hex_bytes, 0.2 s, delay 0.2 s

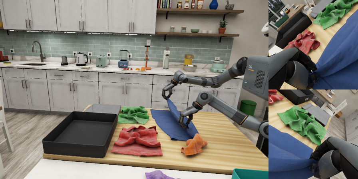R 309 473 1390, 10 99 -1, -99 10 8, 0, tips 16 45 121, 25 59 124, 6 59 124, -13 54 121. L 349 508 972, 7 100 -2, 99 -8 -9, 2, tips 18 -43 121, 25 -61 124, 6 -61 124, -13 -57 121. Base. Camera 1388, 1 28 96, 100 -3 0

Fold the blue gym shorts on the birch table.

8028EE8C58487FE7FEFFF8008008008008008008008008008008008007FF78C8767D77FB801FFF800800800800800800800800800800800800800800800
